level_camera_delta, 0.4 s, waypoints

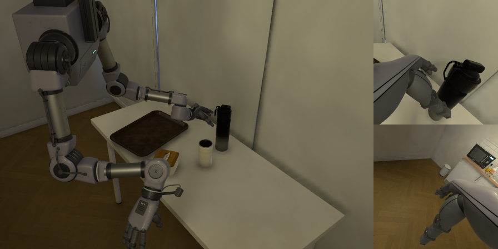R -111 907 694, 9 99 -5, -52 0 -85, 96, tips 15 -12 123, 26 105 124, 5 106 125, -16 106 122, -40 102 103. L 132 996 1523, 81 58 2, 2 0 -100, 96, tips 15 9 124, 25 -101 126, 5 -103 125, -16 -102 122, -39 -100 104. Base. Camera 1923, 0 56 83, 100 0 0

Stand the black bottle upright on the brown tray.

R500500500 L558527501500500500493t500495501i500503500m500503500r500502500l500502501
